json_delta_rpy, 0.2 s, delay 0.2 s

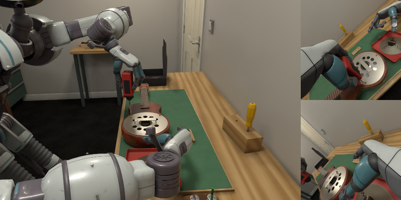R 672 -245 151, -40 85 -34, 91 42 0, 80, tips 21 -11 152, 21 126 154, 9 54 93. L 529 7 239, 0 -1 -100, -98 20 0, 36, tips 22 -27 153, 30 -83 155, 6 -83 154. Base. Camera 641 -881 585, -2 90 -43, 100 1 -2

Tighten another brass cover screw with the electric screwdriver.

{"left": {"grip": 0.18, "index": {"index_x": 0.3, "index_y": 1.2, "index_z": -0.8}}}
